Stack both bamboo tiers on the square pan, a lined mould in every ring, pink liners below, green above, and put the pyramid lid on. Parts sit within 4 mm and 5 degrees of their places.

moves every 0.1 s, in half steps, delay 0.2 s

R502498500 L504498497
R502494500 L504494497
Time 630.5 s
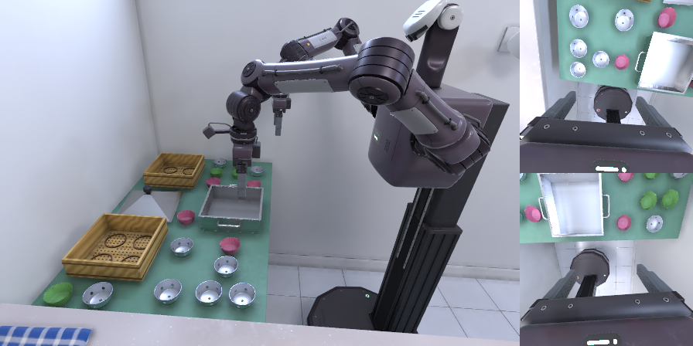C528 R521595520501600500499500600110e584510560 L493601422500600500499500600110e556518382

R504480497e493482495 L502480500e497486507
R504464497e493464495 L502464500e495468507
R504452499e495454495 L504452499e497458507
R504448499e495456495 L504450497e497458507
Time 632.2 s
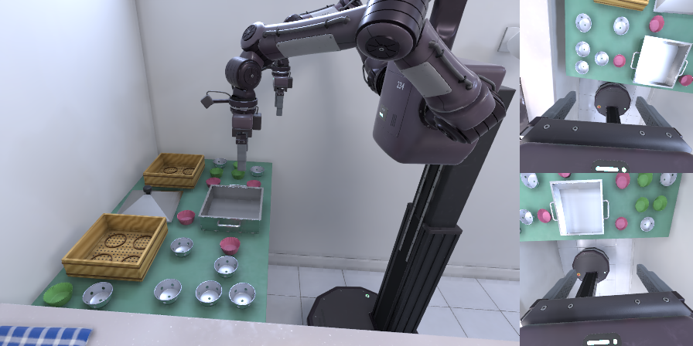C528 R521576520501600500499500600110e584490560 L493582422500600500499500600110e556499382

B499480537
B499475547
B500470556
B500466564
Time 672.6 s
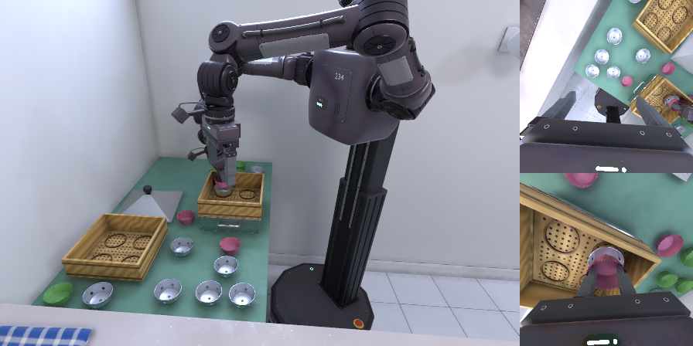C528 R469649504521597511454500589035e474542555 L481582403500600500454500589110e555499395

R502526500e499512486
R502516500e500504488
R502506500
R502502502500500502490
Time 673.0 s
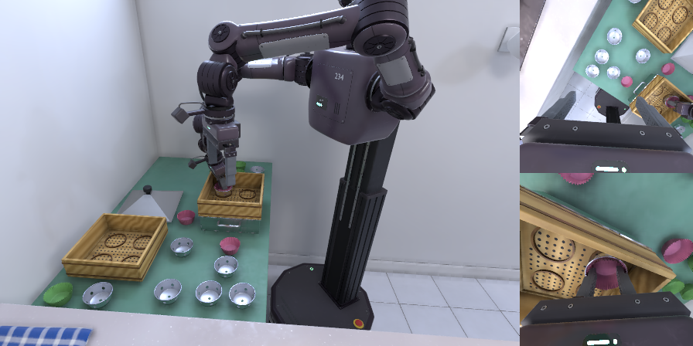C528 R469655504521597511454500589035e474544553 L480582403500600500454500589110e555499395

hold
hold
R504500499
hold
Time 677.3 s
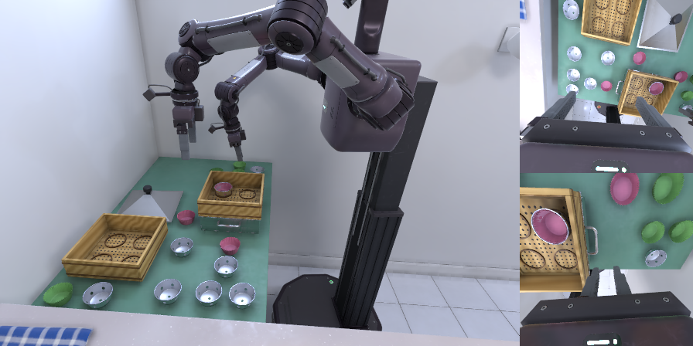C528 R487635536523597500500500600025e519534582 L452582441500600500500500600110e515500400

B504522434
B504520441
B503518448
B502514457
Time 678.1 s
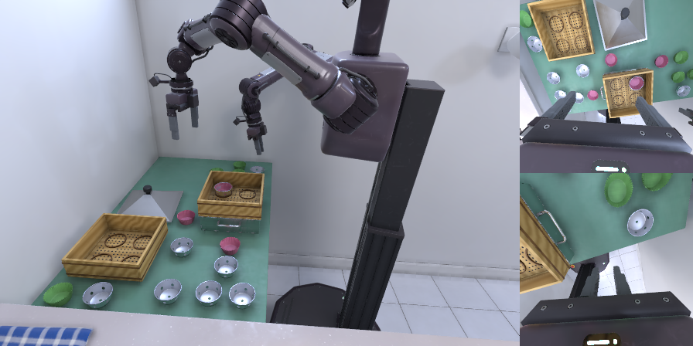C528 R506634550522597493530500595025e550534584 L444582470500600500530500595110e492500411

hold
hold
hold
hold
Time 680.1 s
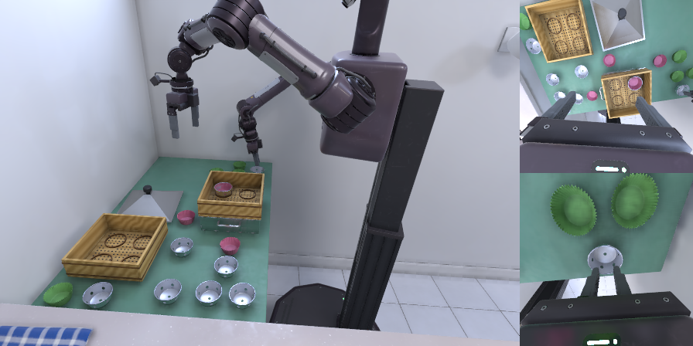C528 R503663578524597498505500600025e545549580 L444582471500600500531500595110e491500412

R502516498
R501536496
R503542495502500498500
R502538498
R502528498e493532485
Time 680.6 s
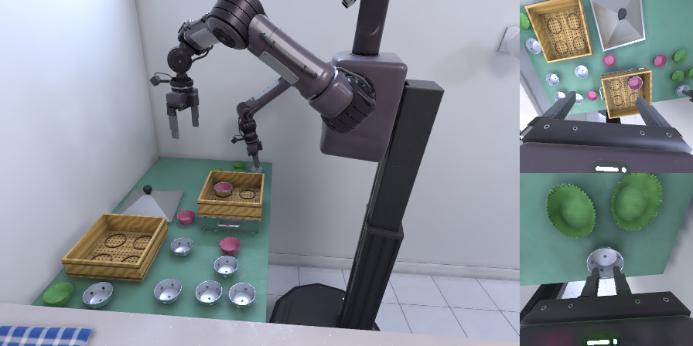C528 R503668578525597498505500600025e543553578 L444582471500600500531500595110e491500412

R502516498500500502516
R504506499
hold
R502500498
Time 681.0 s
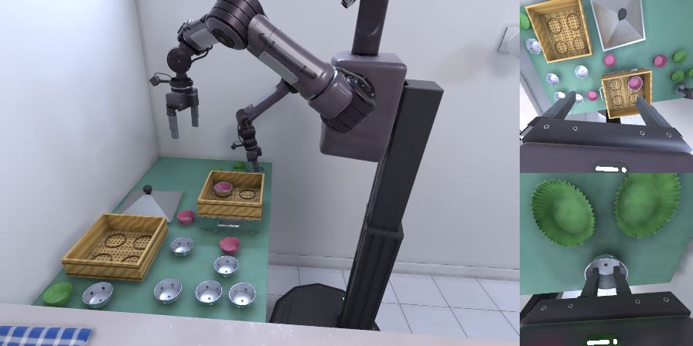C528 R503674578525597499505500600025e543557577 L444582471500600500531500595110e491500412

hold
hold
hold
hold
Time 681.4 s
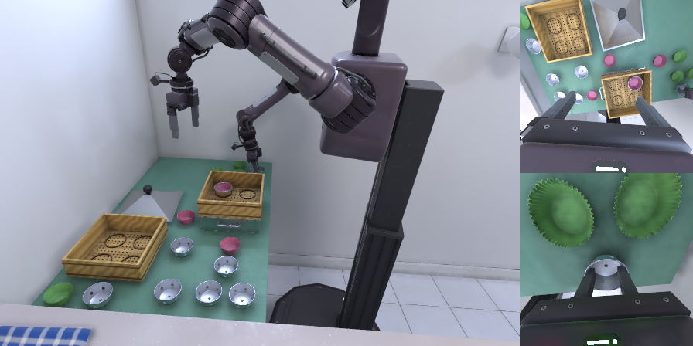C528 R503674578525597499506500600039e542558576 L444582471500600500531500595110e491500412

R501486486
R500472467
R496454444
R492440424
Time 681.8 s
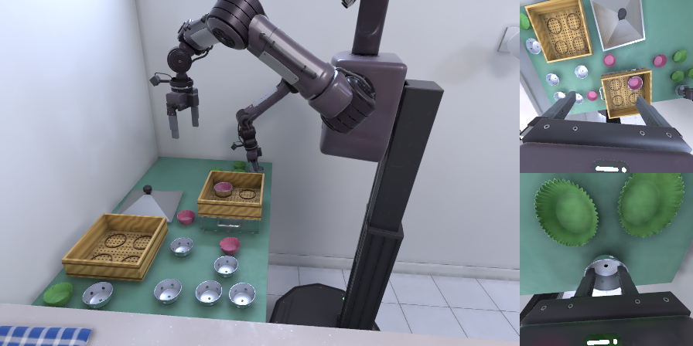C528 R503673576525597499505500600039e543557577 L444582471500600500531500595110e491500412

R490432414
R490430412
R490430412e475462484
R490430412e469452477
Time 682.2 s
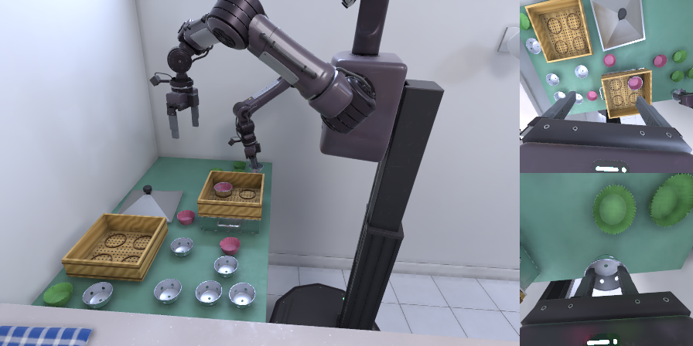C528 R501658558524597499505499600039e543550578 L444582471500600500531500595110e491500412

R492430412e462446472
R492432412e464450468
R491436410e462454460
R491440408e461460454
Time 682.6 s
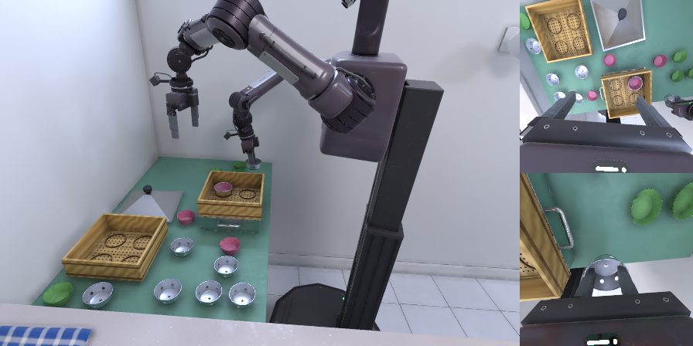C528 R498644541524597499505499600039e538541575 L444582471500600500531500595110e491500412

R490454402500500500500e457464445
R489470396e453476435
R489498400
R491528410
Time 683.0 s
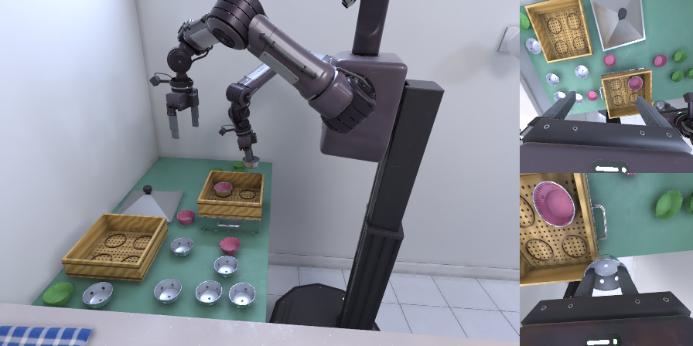C528 R496633518525597500505499600039e527530562 L444582471500600500531500595110e491500412

R494562436
R497582464
R501572484
R501548494
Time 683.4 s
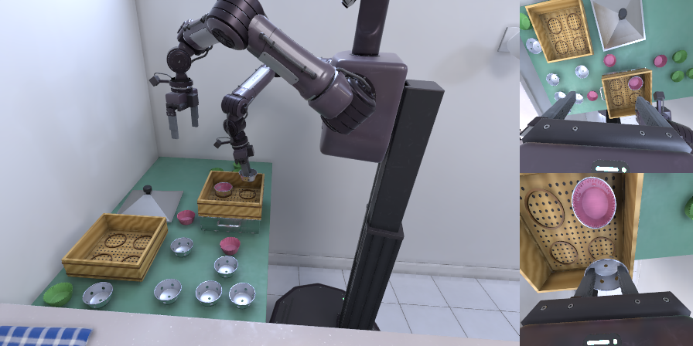C528 R494644503525597500505499600039e520540550 L443582471500600500531500595110e491500412

R504522499500500502500
R504506499
hold
hold
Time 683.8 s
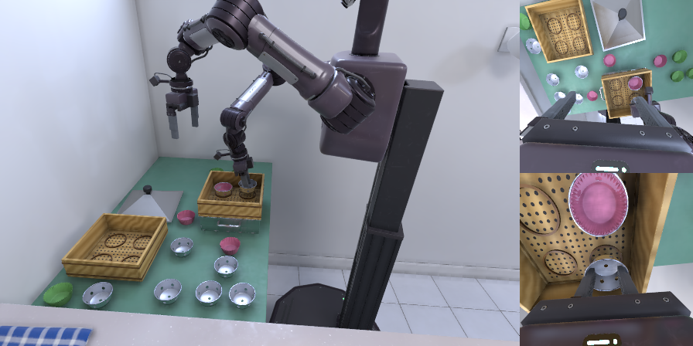C528 R494651502525597500505499600039e519544548 L444582471500600500531500595110e491500412

hold
hold
R502498502
R502498502
R502498502
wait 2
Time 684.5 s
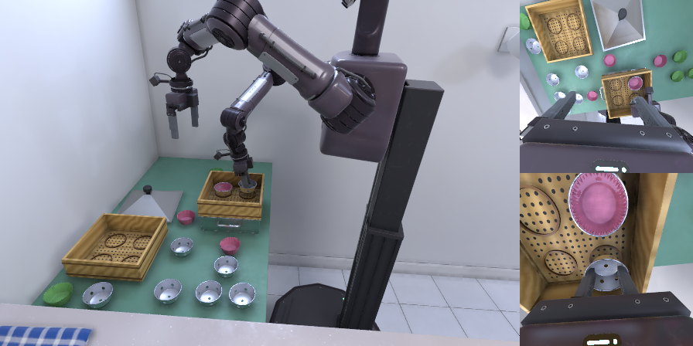C528 R494651502524597500505499600039e519544549 L444582471500600500531500595110e491500412

R502510500
R502520500
R502522502
R502518502
R504512499
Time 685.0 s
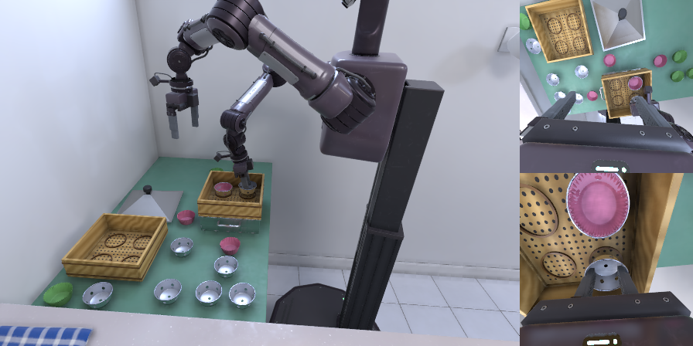C528 R494654502525597500505499600039e519546548 L444582471500600500531500595110e491500412

R502506500500500502490
R502504500500500502490
R502502502500500500490
hold
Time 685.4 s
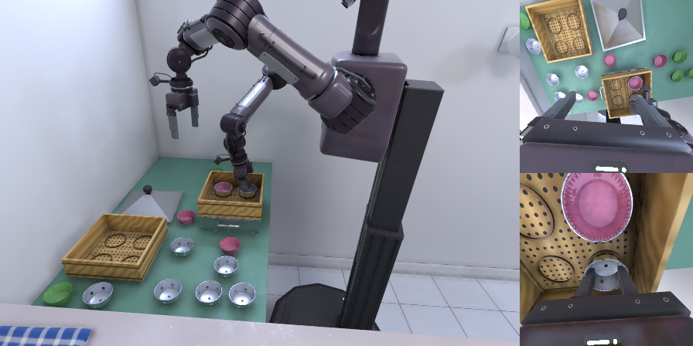C528 R494657502524597500505499600039e519548547 L444582471500600500531500595110e491500412

R504502499500500500490
R504500499500500500495
hold
hold
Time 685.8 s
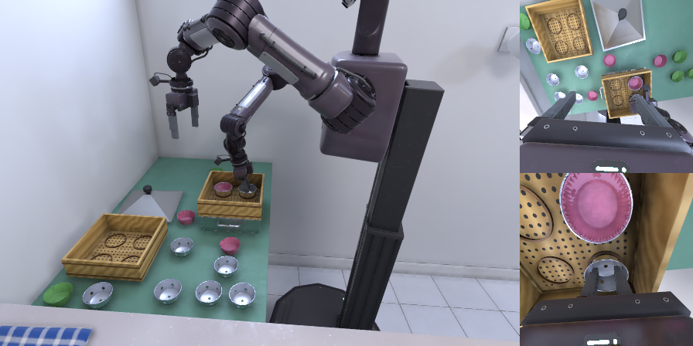C528 R494657502524597500506499600024e519548547 L443582471500600500531500595110e491500412

hold
R502484500
R500466502
R495440507499500504500
R487422517499500506500
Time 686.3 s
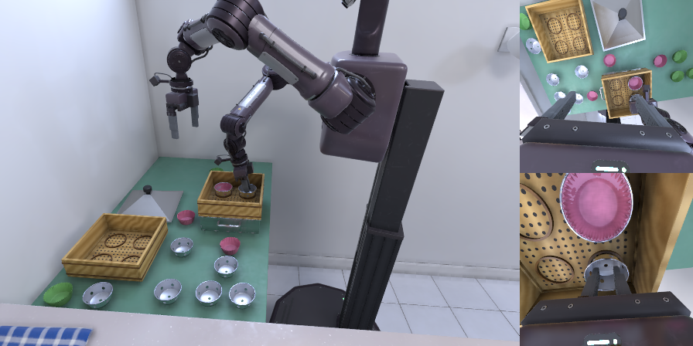C528 R494655502524597500505499600024e519546548 L444582471500600500531500595110e491500412

R468424535500500510500
R453440552501500516500e518454529
R439464564502500520500e517466525
R432484572502500522500e517484525
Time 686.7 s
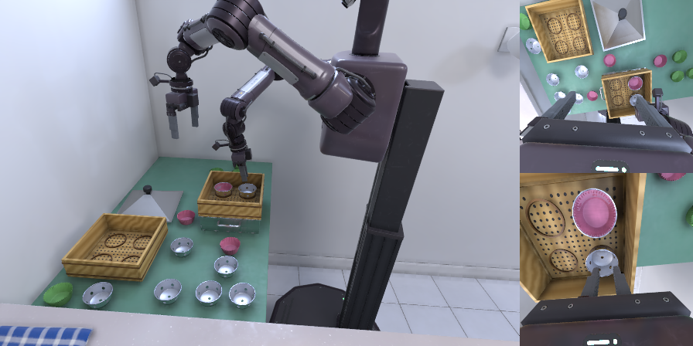C528 R488640507518598500506499600024e523536555 L444582471500600500531500595110e491500412

R430500574500500524500e517500527
R430512574500500524500e515508524
R436532569502500522500e507520513
R442548562502500520500e501530506
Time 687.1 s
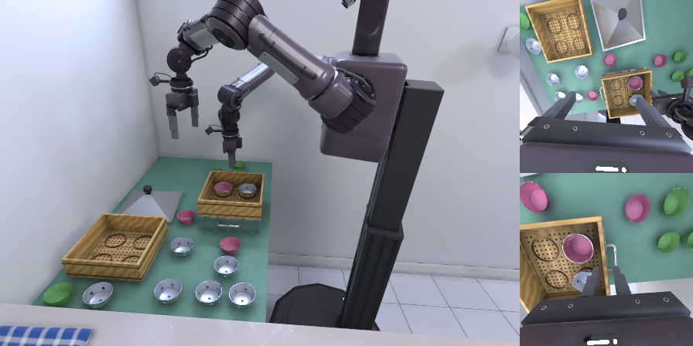C528 R472638523501600500506500600024e527534562 L443582471500600500531500595110e491499412

R449562554502500520500e498540500
R452570550501500518500
R456570545501500516500
R459564540501500516500
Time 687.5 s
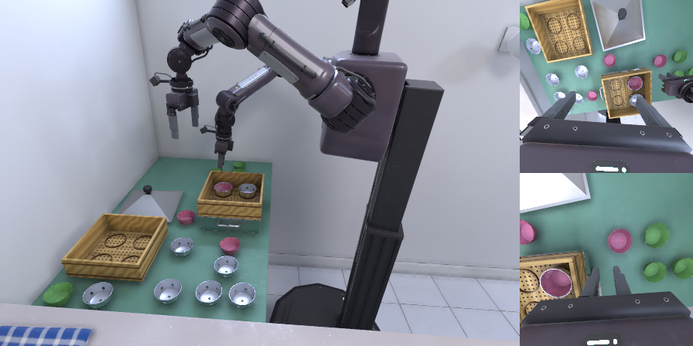C528 R459649537486599501506500600024e527542563 L444582471500600500531500595110e491499412

R471550530500498512500
R483532517500498508500
R493512507
R500502500
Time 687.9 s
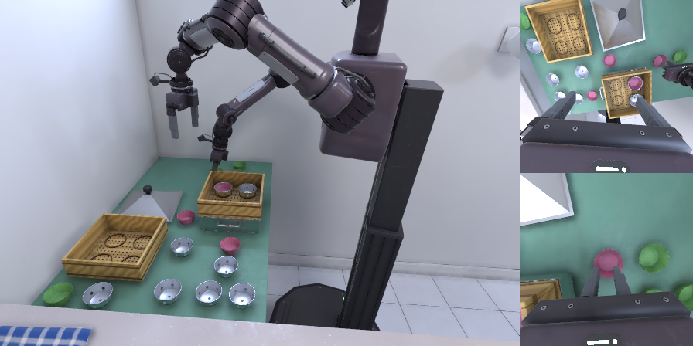C528 R451661545477597501505500600024e527549561 L443582471500600500531500595110e491499412

hold
hold
hold
hold
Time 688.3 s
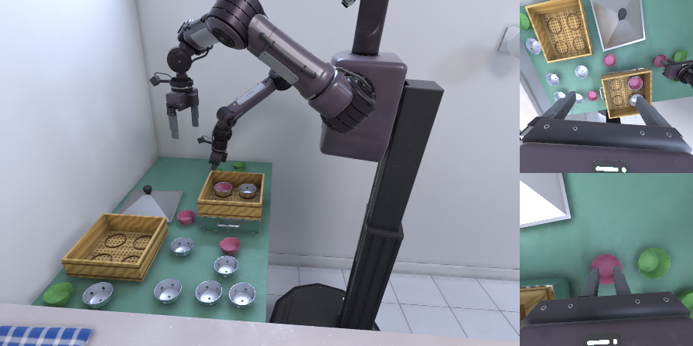C528 R450663546476597501505500600024e527551561 L444582471500600500531500595110e491499412

R504498497
hold
R504498497
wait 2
R504518499
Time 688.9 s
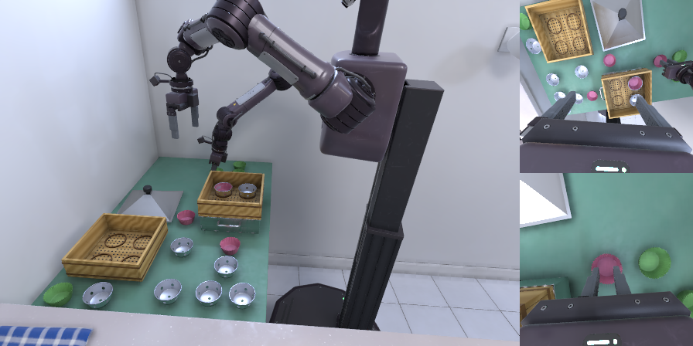C528 R450663545476597501505500600024e527551561 L444582471500600500531500595110e491499412

R504536499
R504542499
R502538500
R504528499
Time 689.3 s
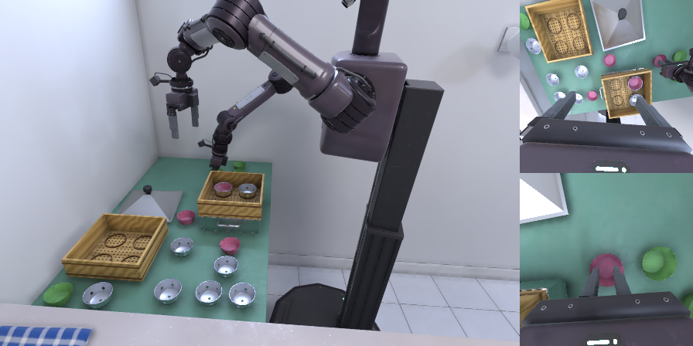C528 R450670545476597501505500600024e526556559 L444582471500600500531500595110e491499412

R502516500500502502512
R502508500
hold
R504498497
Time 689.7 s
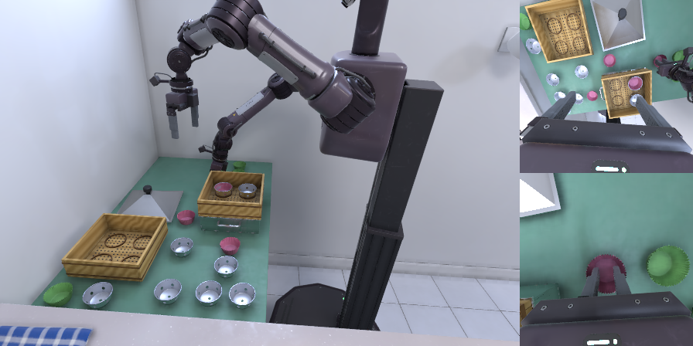C528 R450674545475597501506500600024e526559557 L444582471500600500531500595110e491499412

hold
hold
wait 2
R509484494500498500500
R516466487
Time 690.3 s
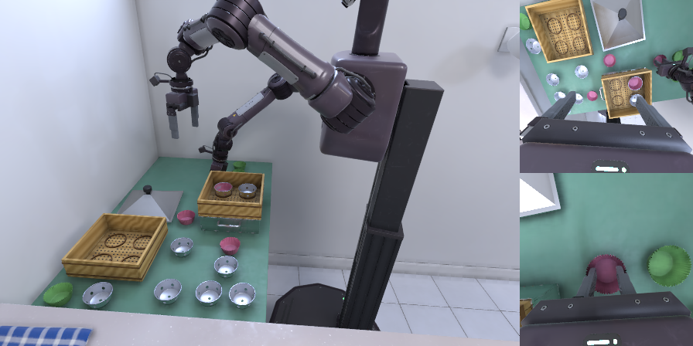C528 R450675545475597501506500600035e526560557 L444582471500600500531500595110e491499412

R523440479500496500500
R533420469500494500500
R536408465500494500500
R538406462500494500500
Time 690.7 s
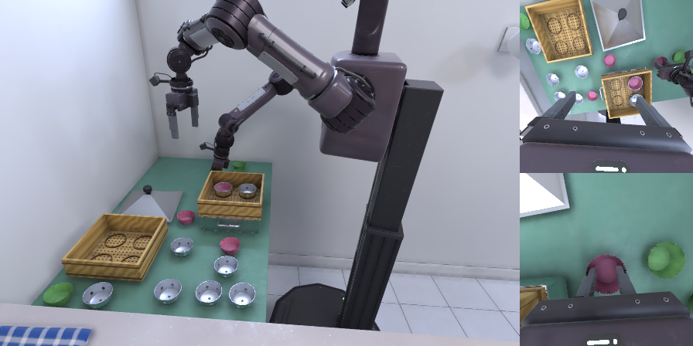C528 R453668542475597501504500600035e528554562 L443582471500600500531500595110e491499412

R537404460500494500500e517444523 Le498506509
R539408460500494500500e513446514
R546418453500492498500
R554434443500490498500
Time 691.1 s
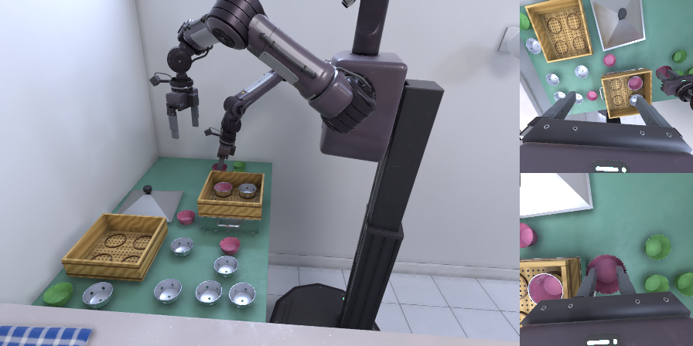C528 R462645534474597500498500600035e534538571 L444582471500600500531500595110e491500412

R565458433500488500500
R573484425500488500500e500490500
R575502425500488498500e488502490
R572516426498488500500e483510485
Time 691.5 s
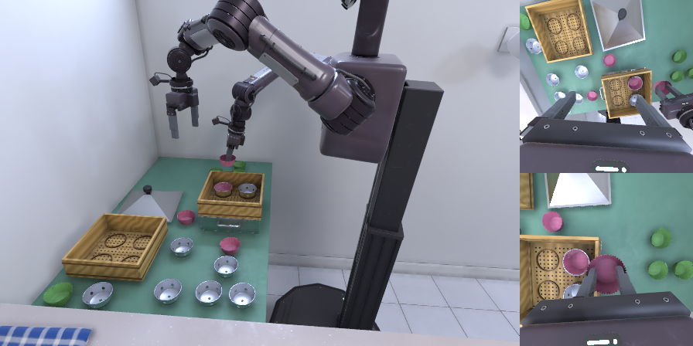C528 R473633523474597498491500600035e537534573 L444582471500600500531500595110e491500412

R563542433498488500500
R551558446500490500500
R536554465500494500500
R521538482
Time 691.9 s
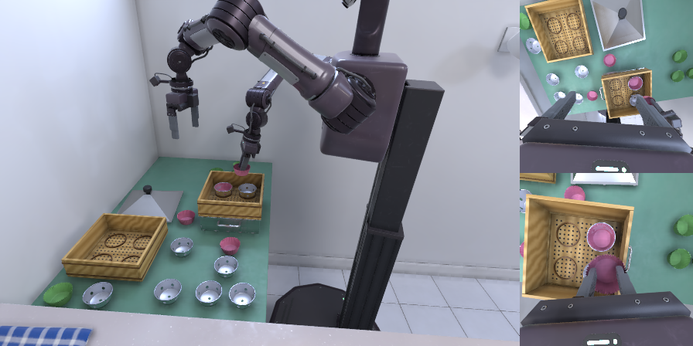C528 R489639506475597495481500598035e532538569 L444582471500600500531500595110e491500412

R511518492
hold
hold
hold
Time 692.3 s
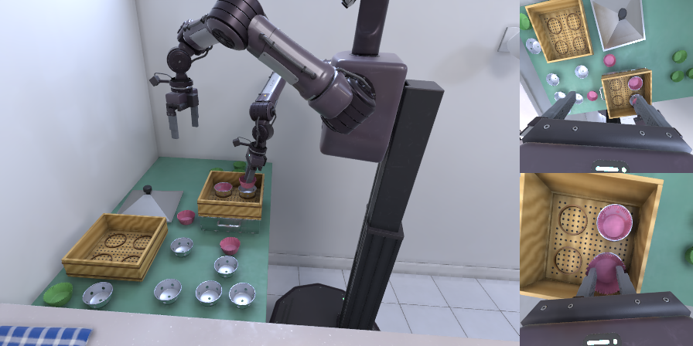C528 R493646502475597494480500598035e531542567 L444582471500600500531500595110e491500412

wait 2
R500498500
R500498502
R500498502500498500500
R502500500
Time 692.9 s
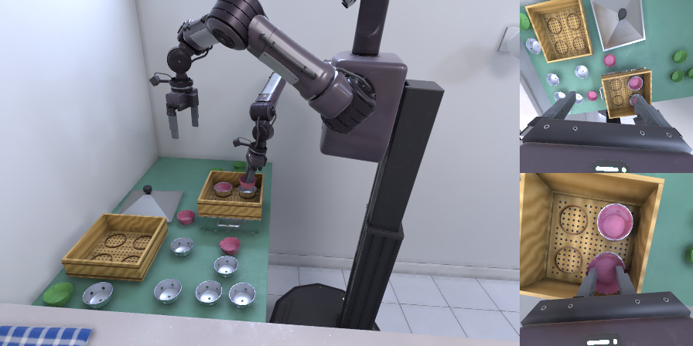C528 R493646502475597494480501598035e531542567 L444582471500600500531500595110e491500412

hold
hold
R502500500
R502516500
R504532499e493514493
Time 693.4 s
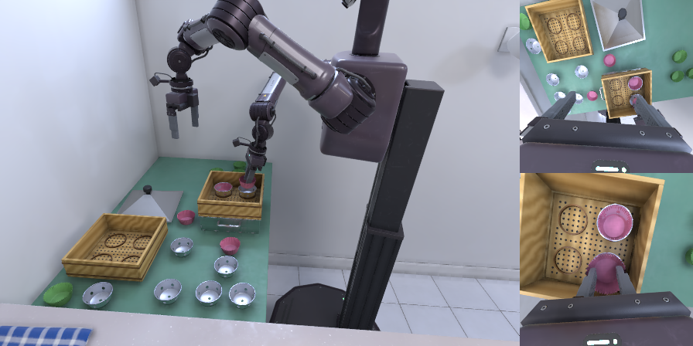C528 R493646502475597494479501598035e531542568 L444582471500600500531500595110e491500412

R504538499
R502534500
R502526500
R502516500
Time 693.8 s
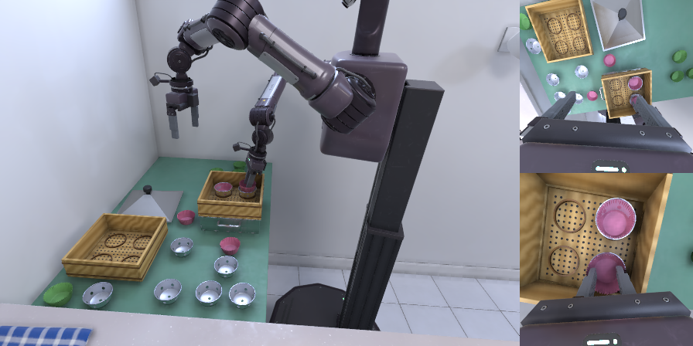C528 R493653502475597494479501598035e530546566 L444582471500600500531500595110e491500412

R502508500
R502502500498500502490
R502500500
hold
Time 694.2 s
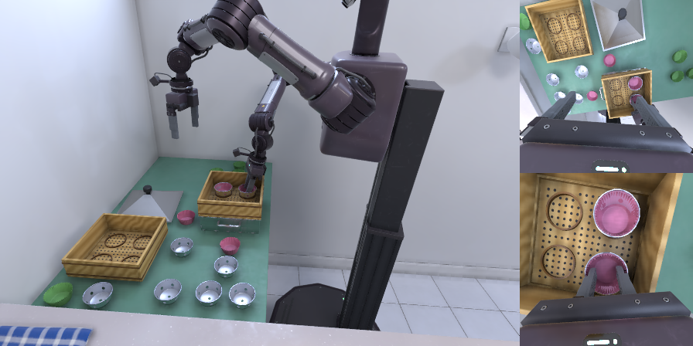C528 R493656502475597494479501598035e530548566 L444582471500600500531500595110e491500412

R502500500
hold
hold
hold
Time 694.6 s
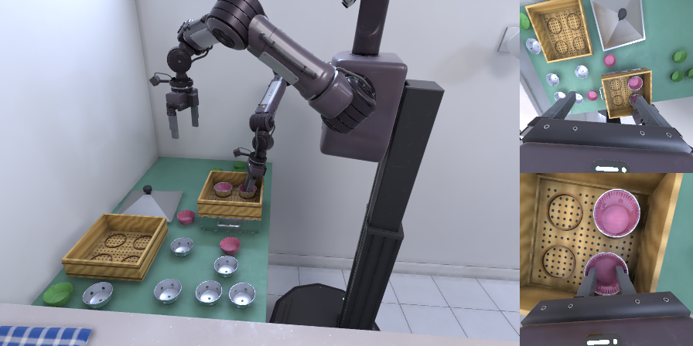C528 R493657502474596493479501598035e530548566 L444582471500600500531500595110e491500412

hold
hold
R502482500 L503514493500500500460
R502460502 L501532484500500500460
R504432511502500498500e509456515 L501558471500500500460
